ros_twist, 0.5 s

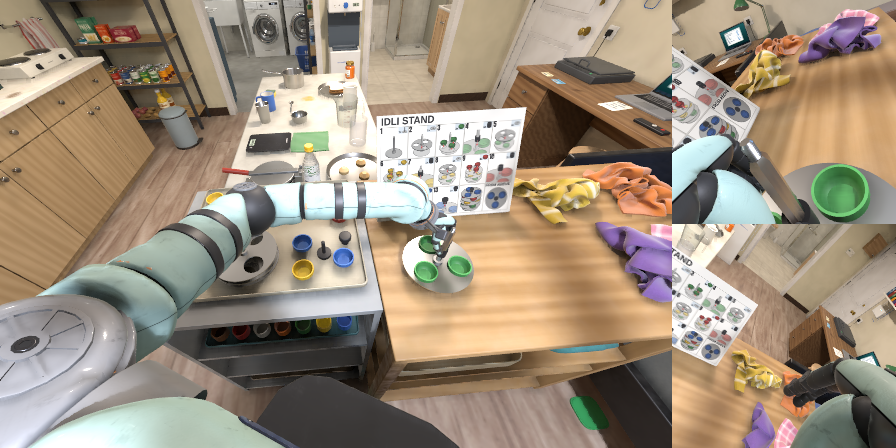R 393 -368 529, 0 0 -100, 100 0 0, 81, tips 13 -10 103, 18 89 104, 3 89 105. L 520 -69 91, -17 -29 -94, -87 49 0, 9, tips 13 -24 104, 13 -54 105, 6 -38 53. Base. Head 22 45. Camera 101 28 576, 61 26 -75, 37 -93 -2

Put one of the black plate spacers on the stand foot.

right_twist: {linear: {x: 0.000, y: 0.000, z: 0.000}, angular: {x: 0.00, y: 0.00, z: 0.00}}
right_gripper: {position: 0.081}
right_thumb: {thumb_x: 0.000, thumb_y: 0.000, thumb_z: 0.000}
right_index: {index_x: 0.000, index_y: 0.000, index_z: 0.000}
right_middle: {middle_x: 0.000, middle_y: 0.000, middle_z: 0.000}
left_twist: {linear: {x: -0.001, y: -0.001, z: -0.035}, angular: {x: 0.00, y: 0.00, z: 0.00}}
left_gripper: {position: 0.011}
left_thumb: {thumb_x: -0.002, thumb_y: 0.023, thumb_z: 0.006}
left_index: {index_x: -0.003, index_y: -0.024, index_z: 0.006}
left_middle: {middle_x: 0.000, middle_y: 0.000, middle_z: 0.000}
cmd_vel: {linear: {x: 0.000, y: 0.000}, angular: {z: 0.000}}
head: {pan: 0.00, tilt: 0.00}
